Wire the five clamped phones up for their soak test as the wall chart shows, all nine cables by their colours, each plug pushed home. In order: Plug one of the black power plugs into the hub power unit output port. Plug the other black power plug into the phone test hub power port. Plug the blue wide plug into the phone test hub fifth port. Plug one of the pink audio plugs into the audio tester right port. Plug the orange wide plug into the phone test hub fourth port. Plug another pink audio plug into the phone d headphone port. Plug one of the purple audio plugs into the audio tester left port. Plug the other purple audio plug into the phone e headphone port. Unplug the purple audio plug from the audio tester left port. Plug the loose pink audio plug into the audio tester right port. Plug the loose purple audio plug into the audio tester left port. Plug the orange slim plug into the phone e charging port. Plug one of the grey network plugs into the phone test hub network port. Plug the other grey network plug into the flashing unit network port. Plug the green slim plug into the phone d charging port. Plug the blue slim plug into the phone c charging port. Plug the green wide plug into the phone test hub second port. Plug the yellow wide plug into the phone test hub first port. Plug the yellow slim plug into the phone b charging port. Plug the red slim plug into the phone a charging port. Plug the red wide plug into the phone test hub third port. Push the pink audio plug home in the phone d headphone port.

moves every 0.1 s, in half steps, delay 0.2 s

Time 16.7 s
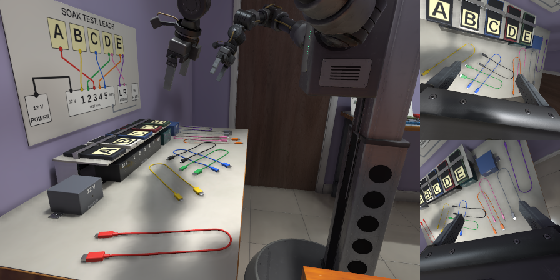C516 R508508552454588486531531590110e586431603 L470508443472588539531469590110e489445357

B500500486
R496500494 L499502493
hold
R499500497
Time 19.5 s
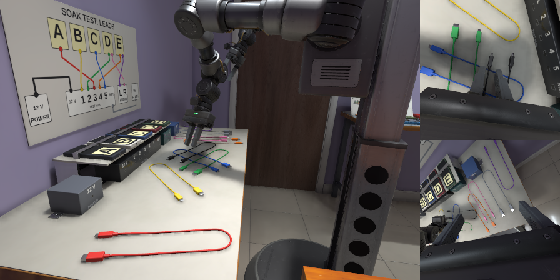C516 R516508560453588490538531587110e595431604 L480566457471587459418500558021e485461449

L493514490
L488528484499500497500
L485538480
L483538479
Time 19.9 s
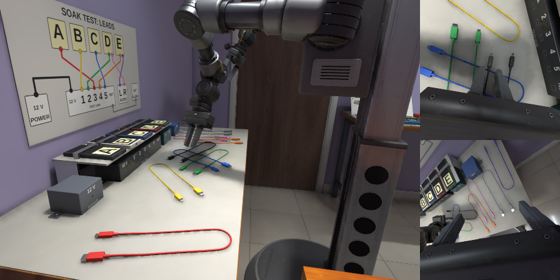C516 R516508560453588490538531587110e595431604 L478569456471587459418500558021e484463448

L487534481
L492526488
L495518491
L496514494
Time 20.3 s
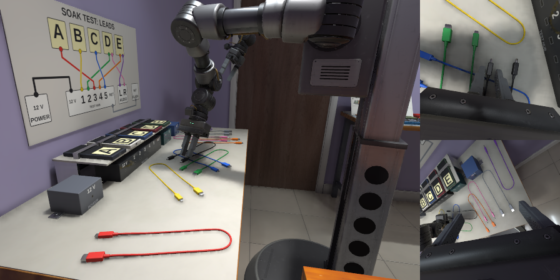C516 R516508560453588490538531587110e595431604 L476576452472587459418501558021e483468446

L497508497
hold
R500500500
hold
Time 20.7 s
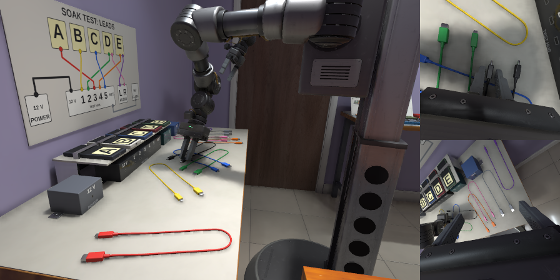C516 R516508560453588490538531587110e595431604 L475577452472587459418501558021e482470445

hold
L500500500500500500480
hold
hold
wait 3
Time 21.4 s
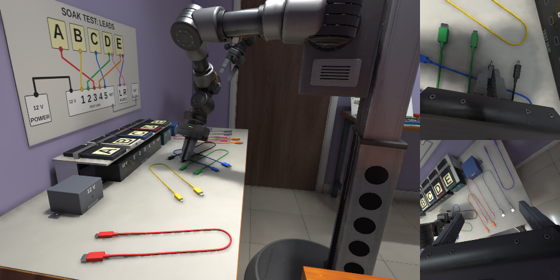C516 R516508560453588490538531587110e595431604 L475577452472587459418501558010e482470445

L500494500
L500484500
L500470500500502500500
L501454498500506500500e500456496
L498434499500518500500e502436495
